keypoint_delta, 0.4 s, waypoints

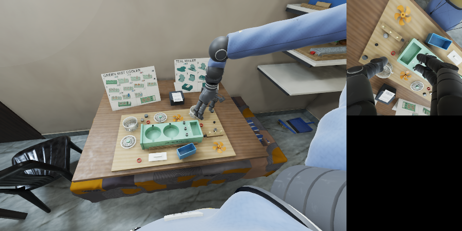R 184 561 548, 0 100 0, -76 0 -65, 72, tips 0 -54 177, 15 41 178, -15 41 178. Base. Head -18 47. Camera 1598, 0 73 68, 100 0 0

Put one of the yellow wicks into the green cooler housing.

R525522495466500484533499515t500518500i500481500m500481500 B500500500
